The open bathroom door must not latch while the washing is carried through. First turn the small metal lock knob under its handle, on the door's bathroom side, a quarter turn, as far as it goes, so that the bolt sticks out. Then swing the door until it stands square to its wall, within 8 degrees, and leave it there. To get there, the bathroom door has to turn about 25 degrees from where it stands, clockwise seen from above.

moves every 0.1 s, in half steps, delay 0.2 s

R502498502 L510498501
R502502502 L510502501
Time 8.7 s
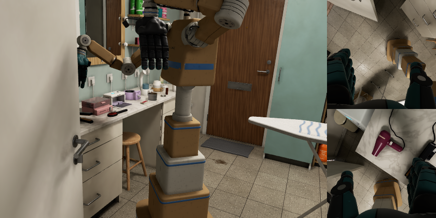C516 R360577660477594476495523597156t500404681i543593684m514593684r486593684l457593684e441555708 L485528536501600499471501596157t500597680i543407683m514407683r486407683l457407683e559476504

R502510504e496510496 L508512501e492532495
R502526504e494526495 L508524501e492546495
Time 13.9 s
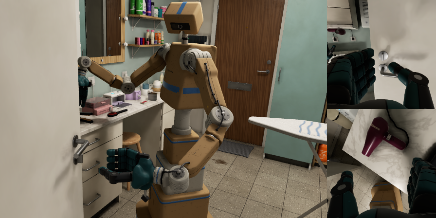C516 R360610660477594476495523597156t500404681i543593684m514593684r486593684l457593684e441587709 L453621477403499526474500403039t500534680i543469683m514469683r486469683l457469683e562585520

hold
hold
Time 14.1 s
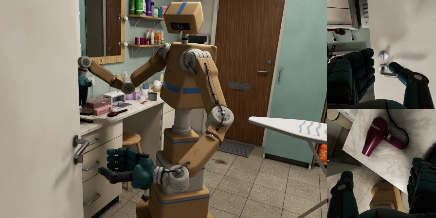C516 R360610660477594476495523597156t500404681i543593684m514593684r486593684l457593684e441587709 L453621477403500526474500403040t500534680i543469683m514469683r486469683l457469683e562585520

L502494504
L503492506
hold
L502492504
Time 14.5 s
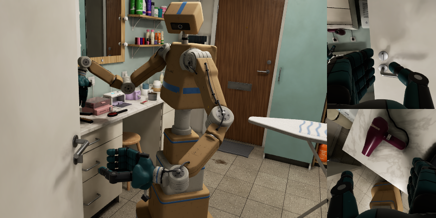C516 R360610660477594476495523597156t500404681i543593684m514593684r486593684l457593684e441587709 L453621477403500526474500403040t500534680i543469683m514469683r486469683l457469683e563584520

hold
hold
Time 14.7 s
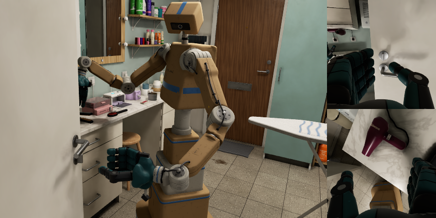C516 R360610660477594476495523597156t500404681i543593684m514593684r486593684l457593684e441587709 L453621478403500526474500403040t500534680i543469683m514469683r486469683l457469683e563584520

L481492508t500498500i500501500m500501500r500501500l500501500
L459488514t500496500i500504500m500504500r500504500l500504500
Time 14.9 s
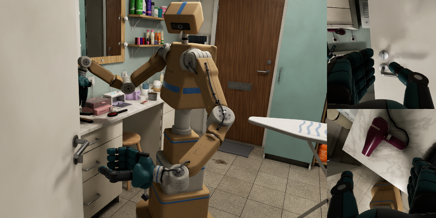C516 R360610660477594476495523597156t500404681i543593684m514593684r486593684l457593684e441587709 L453621478403500526474500403040t500534680i543469683m514469683r486469683l457469683e563584520

L438486519
L432486520500500498500t500496500i500504500m500504500r500504500l500504500
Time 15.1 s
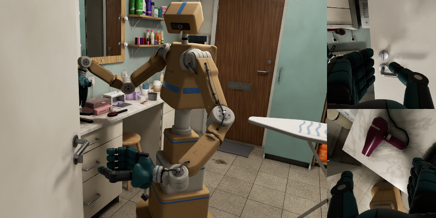C516 R361610660477594476495523597156t500404681i543593684m514593684r486593684l457593684e441587709 L450620478403500526474500403039t500534680i543469683m514469683r486469683l457469683e561585520

L432484518t500496500i500504500m500504500r500504500l500504500
L440488515t500496500i500504500m500504500r500504500l500504500
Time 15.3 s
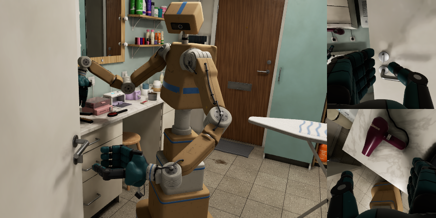C516 R360610660477594476495523597156t500404681i543593684m514593684r486593684l457593684e441587709 L443619480403500526474500403034t500531680i543472683m514472683r486472683l457472683e557586521

L455492510500500500500t500496500i500504500m500504500r500504500l500504500
L467494507t500496500i500504500m500504500r500504500l500504500
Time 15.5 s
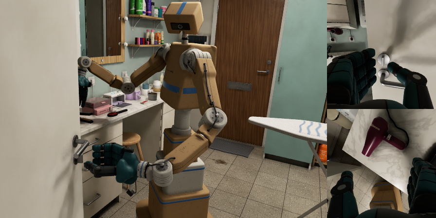C516 R360610660477594476495523597156t500404681i543593684m514593684r486593684l457593684e441587709 L435618482403500526474500403029t500529680i543474683m514474683r486474683l457474683e552588521

L480496504t500496500i500504500m500504500r500504500l500504500
L490494503t500496500i500504500m500504500r500504500l500504500
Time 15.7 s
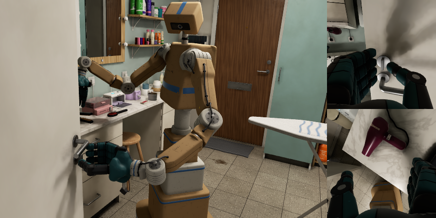C516 R360610660477594476495523597156t500404681i543593684m514593684r486593684l457593684e441587709 L430618482403500526474500403024t500527680i543477683m514477683r486477683l457477683e548588521

L498494504t500496500i500504500m500504500r500504500l500504500
Lt500496500i500504500m500504500r500504500l500504500
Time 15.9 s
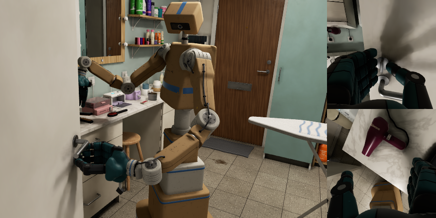C516 R360610660477594476495523597156t500404681i543593684m514593684r486593684l457593684e441587709 L428618483403500526474500403020t500525680i543479683m514479683r486479683l457479683e547588521

Lt500496500i500504500m500504500r500504500l500504500
L502496502t500496500i500504500m500504500r500504500l500504500
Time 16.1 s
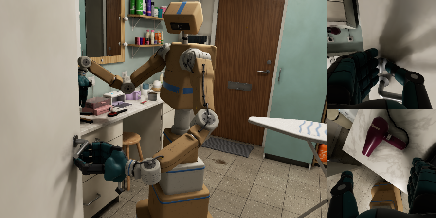C516 R360610660477594476495523597156t500404681i543593684m514593684r486593684l457593684e441587709 L428618483403500526474500403015t500523680i543482683m514482683r486482683l457482683e547588521

Lt500496501i500504501m500504501r500504501l500504501
L502494504502500500500t500496501i500504501m500504501r500504501l500504501
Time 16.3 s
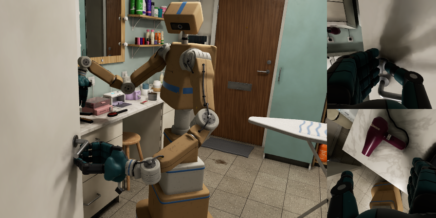C516 R360610660477594476495523597156t500404681i543593684m514593684r486593684l457593684e441587709 L428618483403500526474500403012t500521680i543484683m514484683r486484683l457484683e547588521

L502494504508500499500t500496500i500505500m500499500r500499500l500505500
L502496502518500500500t500495500i500506500m500499500l500506500
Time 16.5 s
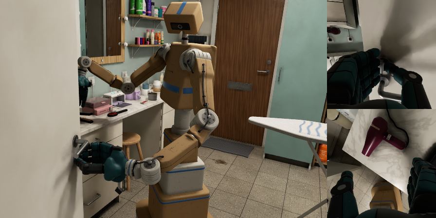C516 R360610660477594476495523597156t500404681i543593684m514593684r486593684l457593684e441587709 L428618483403500526474501403007t500519681i543486684m514486684r486486684l457486684e547588521

L502496502534500499500t500495498i500503499m500503499r500503499l500503499
L502498504550500498500t500485493i500507497m500507497r500508497l500507497
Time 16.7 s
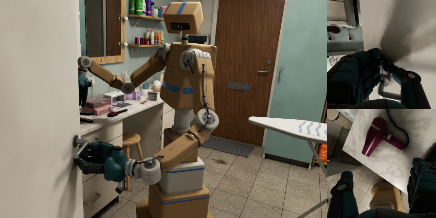C516 R360610660477594476495523597156t500404681i543593684m514593684r486593684l457593684e441587709 L428618483403499526474507404005t500518681i543487684m514487684r486487684l457487684e546589522

L501498506558500497500t500477488i500512495m500512495r500512495l500512495
L503496506560500497500t500475487i500512495m500512495r500513495l500512495
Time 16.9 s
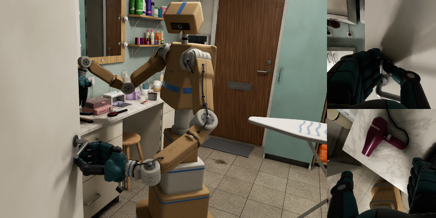C516 R360610660477594476495523597156t500404681i543593684m514593684r486593684l457593684e441587709 L428618483403496526474520405004t500517681i543487684m514487684r486487684l457487684e545590523

L503496506560500497500i500512495m500512495l500512495
L503496506560500497500r500512495
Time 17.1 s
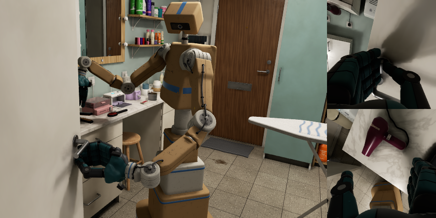C516 R360610660477594476495523597156t500404681i543593684m514593684r486593684l457593684e441587709 L428618483403491524474541412002t500516680i543488683m514488683r486488683l457488683e544591524

L501496508561500495500
L501496508563500496500
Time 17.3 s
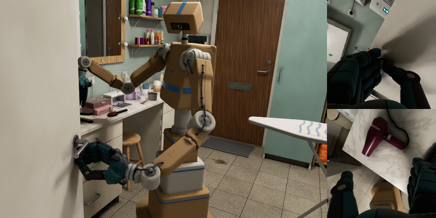C516 R360610660477594476495523597156t500404681i543593684m514593684r486593684l457593684e441587709 L428618483403486521475565428001t500515680i543488683m514488683r486488683l457489683e544592525

L503494508562500498500
L503494506560500497500
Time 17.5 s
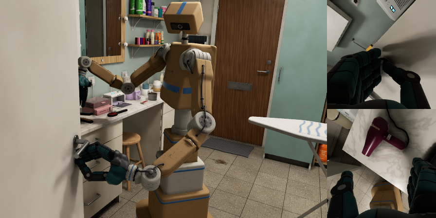C516 R360610660477594476495523597156t500404681i543593684m514593684r486593684l457593684e441587709 L428618483403484518476577440001t500515680i543488683m514488683r486488683l457489683e546594526

L503494506560500497500
L501494506558500497500
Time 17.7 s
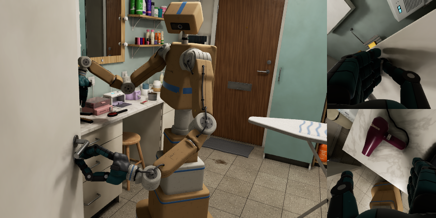C516 R360610660477594476495523597156t500404681i543593684m514593684r486593684l457593684e441587709 L428618484403481513478591465001t500515680i543488683m514488683r486488683l457489683e547595528

L501494506552500499500
L501494506542500500500
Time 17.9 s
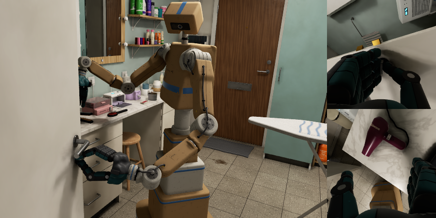C516 R360610660477594476495523597156t500404681i543593684m514593684r486593684l457593684e441587709 L428618484402480509479596482001t500515680i543488683m514488683r486488683l457489683e549596529

L501494506528500499500
L502494504518500500500
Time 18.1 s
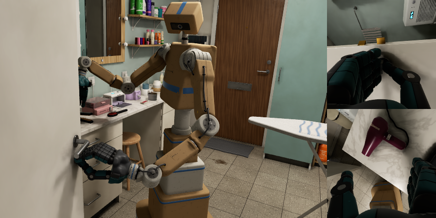C516 R360610660477594476495523597156t500404681i543593684m514593684r486593684l457593684e441587709 L428617484402479505480598504001t500515680i543488683m514488683r486488683l457489683e551597530

hold
hold
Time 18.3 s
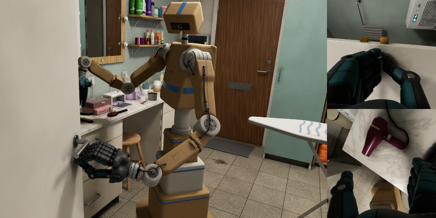C516 R360610660477594476495523597156t500404681i543593684m514593684r486593684l457593684e441587709 L428617484402480504480598509002t500516680i543488683m514488683r486488684l457488683e552597530

L502494504496500500500t500481491i500509496m500509496r500509496l500509496
L502494504492500501500t500494498i500503499m500503499r500503499l500503499
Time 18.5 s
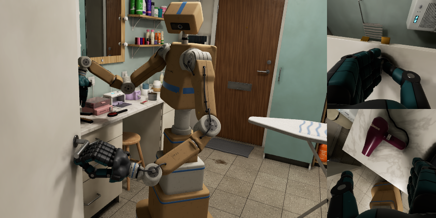C516 R360610660477594476495523597156t500404681i543593684m514593684r486593684l457593684e441587709 L428617484402479503480597510002t500516680i543488684m514488684r486488684l457488684e552597530

L502494504490500501500t500501500i500499500m500499500r500499500l500499500
L504494504492500501500t500501500i500499500m500499500r500498500l500499500
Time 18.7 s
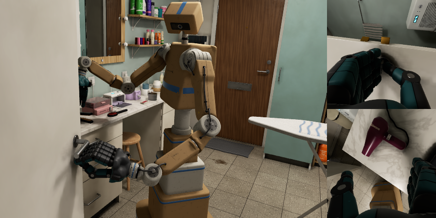C516 R360610660477594476495523597156t500404681i543593684m514593684r486593684l457593684e441587709 L428617484402479504480598507003t500516680i543488684m514488684r486488684l457488684e552597530

L516494503t500502500i500498500m500498500r500498500l500498500
L534494499498500498500t500502500i500498500m500498500r500497500l500498500
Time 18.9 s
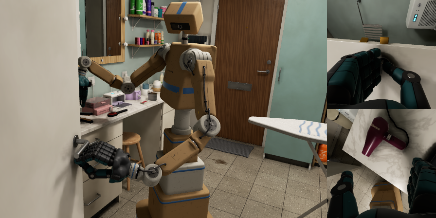C516 R360610660477594476495523597156t500404681i543593684m514593684r486593684l457593684e441587709 L428617484402479504480598504005t500517680i543487684m514487684r486487684l457487684e551597530

L561488487499502484500t500505500i500493500m500493500r500493500l500493500
L580478479501506470500t500513500i500488500m500489500r500488500l500489500
